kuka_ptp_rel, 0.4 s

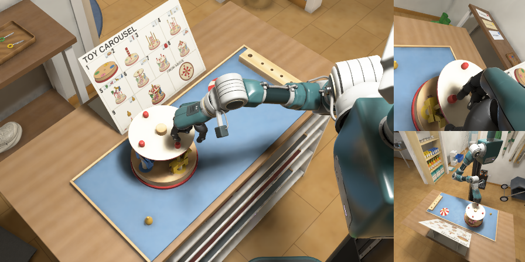R joints -15 34 10 132 26 -80 20, 400 -277 218, 0 0 -100, 100 -7 0, 27, tips 15 17 124, 15 75 126, 6 43 74, -10 40 66, -21 39 60. Torso joints 890. Base. Camera 392 365 1193, -1 -56 -83, -100 2 1

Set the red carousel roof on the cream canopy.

PTP_REL {A1 -0.24, A2 0.27, A3 0.64, A4 0.31, A5 0.58, A6 -0.22, A7 -0.08}
GRIP(25.4)
SET_thumb({thumb_x -0.5, thumb_y 1.3, thumb_z 1.0})
SET_index({index_x -1.0, index_y -1.3, index_z 0.1})
